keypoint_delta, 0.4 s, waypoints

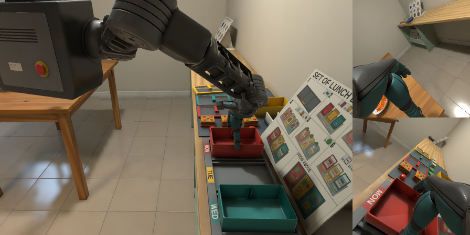R 180 431 717, 1 100 0, 4 0 100, 96, tips 16 -15 121, 22 107 123, 4 106 126, -13 105 121. L -644 258 1301, 0 100 0, -35 0 -94, 96, tips 15 12 123, 21 -106 124, 4 -106 125, -13 -107 122. Base. Camera 495, -1 44 90, 100 3 0

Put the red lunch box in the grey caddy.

R499517500501501504501500495t498511503i500488504m500493501r500495501 L500500500 B500500500
